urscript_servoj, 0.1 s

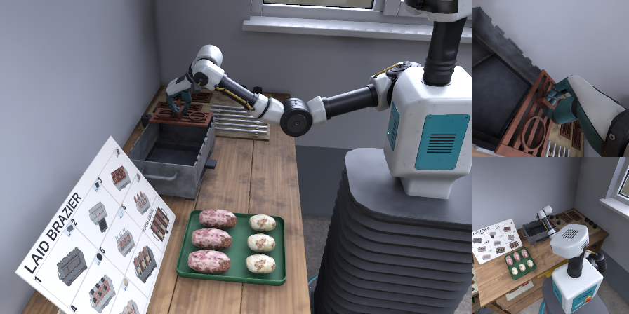R joints 70 -10 57 -21 -85 -2, 723 -183 978, 0 -24 -97, 100 0 0, 7, tips 15 35 124, 24 57 125, 6 57 125, -11 42 56, -22 42 50. Torso joints 256. Base. Camera 399 898 1561, 10 -82 -57, -99 -14 3
servoj([1.2297, -0.1803, 1.0023, -0.3578, -1.4861, -0.0341])
rq_move(235)
set_thumb([0.015, 0.035, 0.124])
set_index([0.024, 0.057, 0.125])
set_middle([0.006, 0.057, 0.125])
set_ring([-0.011, 0.042, 0.056])
set_little([-0.022, 0.042, 0.050])
set_torso([0.256])
set_base([0.000, 0.000, 0.0000])

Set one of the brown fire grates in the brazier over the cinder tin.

servoj([1.2275, -0.1850, 1.0040, -0.3691, -1.4828, -0.0332])
rq_move(255)
set_thumb([0.016, 0.050, 0.119])
set_index([0.023, 0.050, 0.123])
set_middle([0.006, 0.050, 0.122])
set_ring([-0.011, 0.043, 0.056])
set_little([-0.022, 0.041, 0.051])
